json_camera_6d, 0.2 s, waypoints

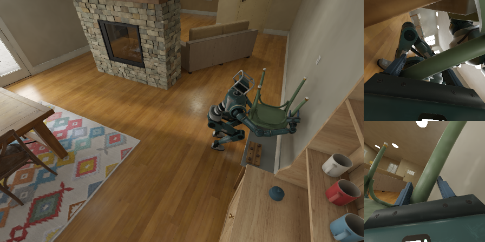R 1158 -99 1736, 26 -93 26, 67 -2 -74, 61. L 946 -73 2398, -66 45 -60, -33 -89 -31, 88. Base. Camera 2033, 0 -73 -69
{"right": {"position": [1.158, -0.099, 1.736], "rotation": [-0.695, -0.369, -0.617, 0.669, -0.016, -0.743], "gripper": 0.061}, "left": {"position": [0.946, -0.073, 2.398], "rotation": [0.676, 0.009, -0.737, -0.327, -0.893, -0.310], "gripper": 0.088}, "base": [0.000, 0.000, 0.000]}

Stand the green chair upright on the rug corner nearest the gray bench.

{"right": {"position": [1.153, -0.108, 1.728], "rotation": [-0.747, -0.344, -0.568, 0.624, -0.068, -0.779], "gripper": 0.028}, "left": {"position": [0.946, -0.076, 2.397], "rotation": [0.712, 0.099, -0.695, -0.268, -0.877, -0.400], "gripper": 0.048}, "base": [0.000, 0.000, 0.000]}
